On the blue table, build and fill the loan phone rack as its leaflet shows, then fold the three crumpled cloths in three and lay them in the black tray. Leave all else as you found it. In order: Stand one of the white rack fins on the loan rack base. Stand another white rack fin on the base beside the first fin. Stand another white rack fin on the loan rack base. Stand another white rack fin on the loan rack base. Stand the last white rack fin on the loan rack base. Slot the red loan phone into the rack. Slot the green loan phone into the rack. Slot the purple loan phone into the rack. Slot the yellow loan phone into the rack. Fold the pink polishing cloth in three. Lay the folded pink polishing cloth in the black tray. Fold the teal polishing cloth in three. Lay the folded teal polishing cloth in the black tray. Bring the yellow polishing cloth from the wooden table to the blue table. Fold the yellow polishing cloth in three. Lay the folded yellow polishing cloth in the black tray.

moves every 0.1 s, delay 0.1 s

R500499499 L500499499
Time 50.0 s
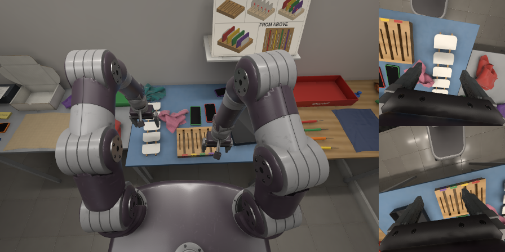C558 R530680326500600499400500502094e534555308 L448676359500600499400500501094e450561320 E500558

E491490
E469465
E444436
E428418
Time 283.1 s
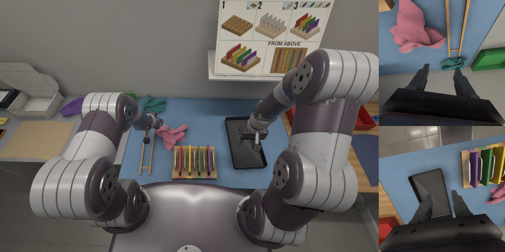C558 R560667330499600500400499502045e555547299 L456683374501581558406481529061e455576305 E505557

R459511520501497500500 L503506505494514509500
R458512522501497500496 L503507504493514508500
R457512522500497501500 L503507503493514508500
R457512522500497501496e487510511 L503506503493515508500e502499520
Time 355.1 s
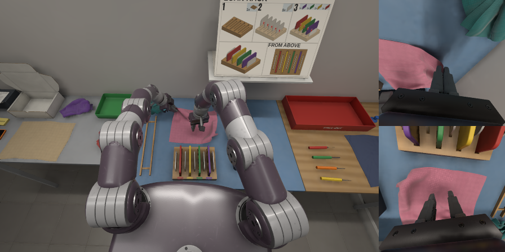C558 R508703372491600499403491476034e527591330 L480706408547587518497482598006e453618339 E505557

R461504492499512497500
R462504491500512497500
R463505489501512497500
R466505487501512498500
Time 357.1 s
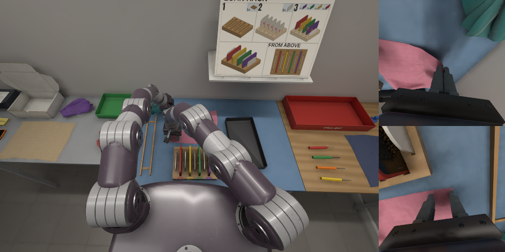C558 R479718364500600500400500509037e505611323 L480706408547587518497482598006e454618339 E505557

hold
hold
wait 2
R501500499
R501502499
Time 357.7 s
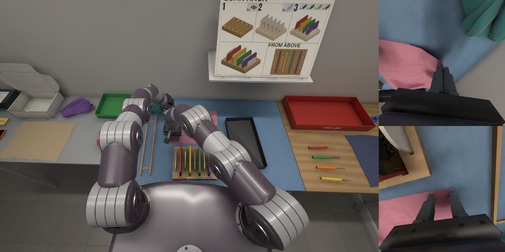C558 R479719364500600500400500509037e505612323 L480706408547587518497482598006e454618339 E505557

R501502499
R501502499
hold
hold
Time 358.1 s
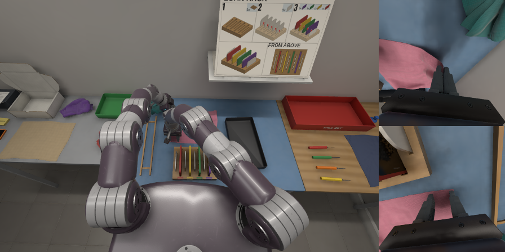C558 R479719365500600500400500509037e505613323 L480706408547587518497482598006e453618339 E505557

hold
R501502499500500500495
hold
hold
R501502498
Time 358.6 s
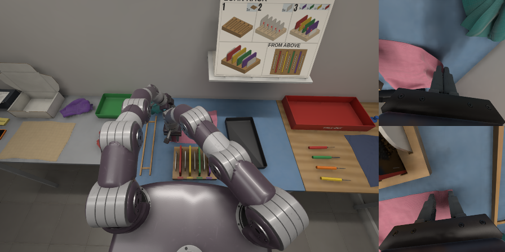C558 R479719365500600500400500509032e505613323 L480706408547587518497482598006e453618339 E505557

hold
hold
hold
hold
R501501498
hold
R501502498
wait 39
R501502498500500500495
hold
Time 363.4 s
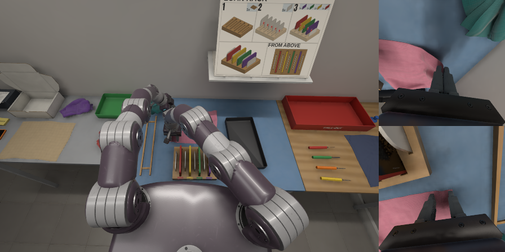C558 R479719365500600500400500509032e505613323 L480706408547587518497482598006e453618339 E505557

hold
R501502498500500500497
hold
hold
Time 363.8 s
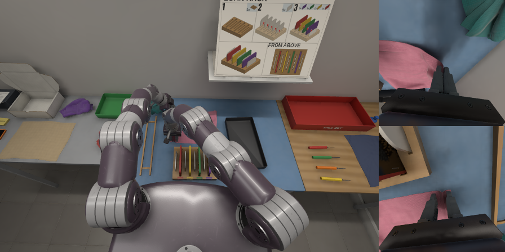C558 R479719365501600500400501509024e505613323 L480706408547587518497482598006e453618339 E505557

R502502498500500501497
hold
R501502498500500500500
hold
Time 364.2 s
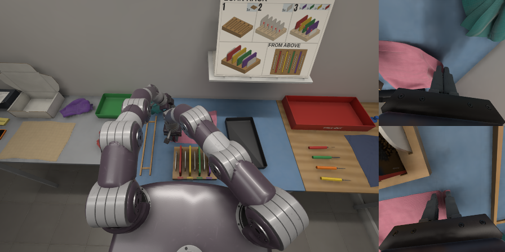C558 R479719365500600500400500509021e505612323 L480706408547587518497482598006e454618339 E505557

R502502498500500500495
hold
hold
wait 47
R501502498500500500495
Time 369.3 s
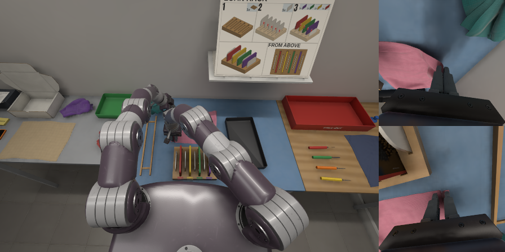C558 R479719365500600500400500509016e505613323 L480706408547587518497482598006e454618339 E505557

hold
hold
R502502498500500500497
hold
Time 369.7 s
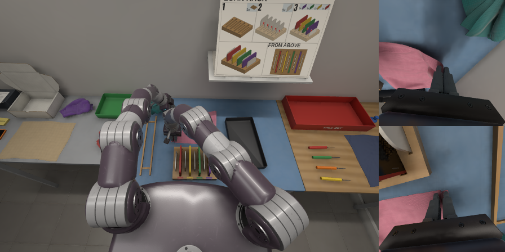C558 R479719365500600500400500509007e505613323 L480706408547587518497482598006e453618339 E505557

R502502498500500500503
R502502498500500500497
R502502498500500500497
hold
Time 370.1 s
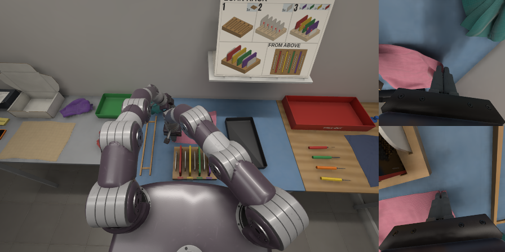C558 R479719365500600500400500509003e505612323 L480706408547587518497482598006e454618339 E505557

hold
R501502498500500500495
hold
hold
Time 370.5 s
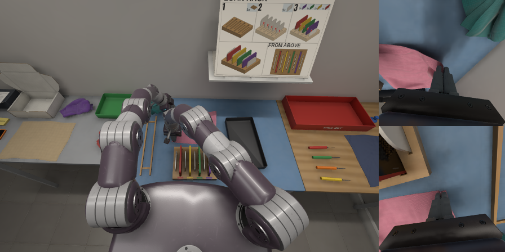C558 R479719365500600500400500509002e505612323 L480706408547587518497482598006e453618339 E505557

hold
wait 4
R503497498 L502494499
R504491497 L503489499
R503485498 L503486498
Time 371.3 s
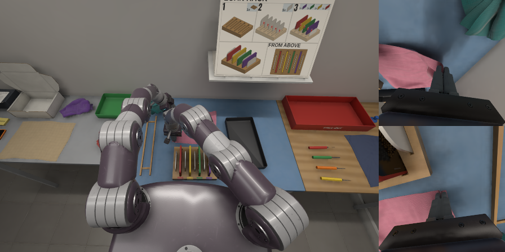C558 R480719364500600500400500509002e505612323 L480705408547587518496482598006e454617339 E505557

R503482498500499500500 L503484497499499500500
R506481498500496499500 L501483497498496499500
R510481497501492498500 L498482497498493498500
R512480497502489498500 L496481497497491498500
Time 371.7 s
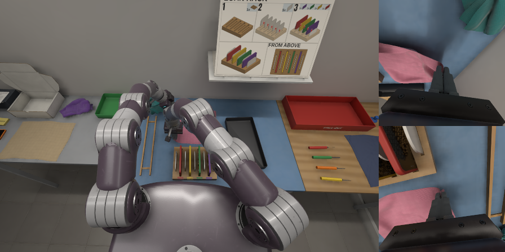C558 R481711364501600501400501504002e506604323 L480698407547586519492483598006e454611338 E505557

R513478498502488498500 L495480497496489499500
R514476499501487497500 L494480495496488499500
R515476499501486497500 L494479494496488498500
R515476499502485497500 L494478494495487498500
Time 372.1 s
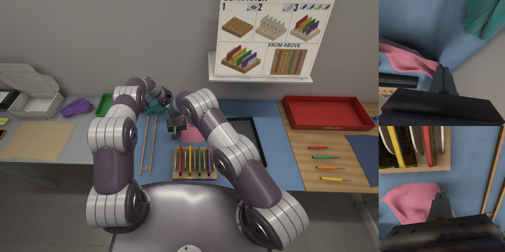C558 R487702363503600504401504485002e508593322 L478690406545586522475489596006e453601336 E505557

R515476499502485497500 L494478493495487498500
R516475499502485497500 L494478492495486498500
R516475500503485497500 L494478490495486498500
R515475500503484497500 L495477489495486498500
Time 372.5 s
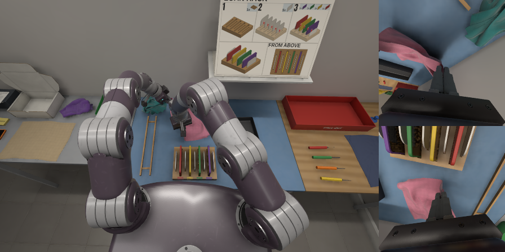C558 R493691363506599508407508463002e511581320 L475681404543587525455497589006e452590333 E505557

R515474500502484496500 L495478487495486498500
R515475500502484496500 L495478486495486498500
R515476500502484497500 L495479486495485498500
R514476500502484497500 L495479484494485498500
